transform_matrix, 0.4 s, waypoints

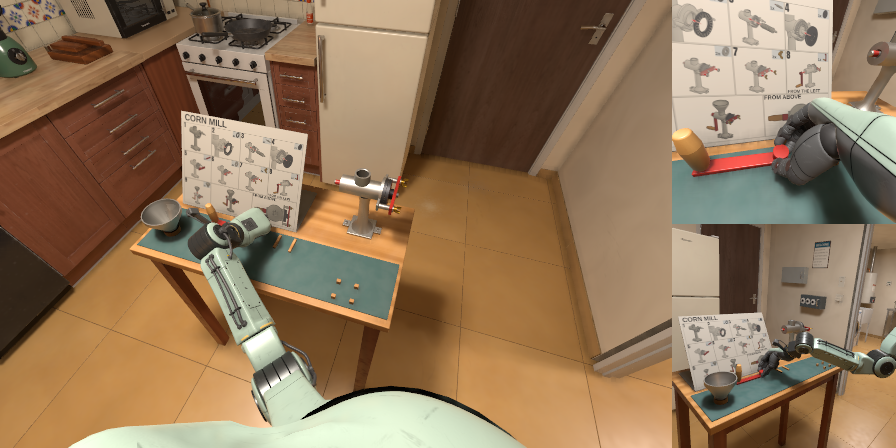R 473 585 23, 20 46 -86, 96 -28 7, 19, tips 19 37 148, 32 74 150, 9 74 150, -13 49 72. Base. Head 31 49. Camera 96 40 739, 56 34 -75, 52 -85 0
matrix: 0.212 0.957 0.200 0.473 0.840 -0.283 0.463 0.585 0.499 0.070 -0.864 0.023; gripper: 0.019; thumb: 0.019 0.037 0.148; index: 0.032 0.074 0.150; middle: 0.009 0.074 0.150; ring: -0.013 0.049 0.072
base: 0.000 0.000 0.000
head: 0.549 0.851

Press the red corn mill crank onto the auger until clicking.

matrix: 0.211 0.956 0.202 0.474 0.842 -0.283 0.460 0.585 0.497 0.073 -0.865 0.051; gripper: 0.004; thumb: 0.024 0.070 0.135; index: 0.028 0.057 0.143; middle: 0.007 0.056 0.141; ring: -0.013 0.051 0.069
head: 0.547 0.852
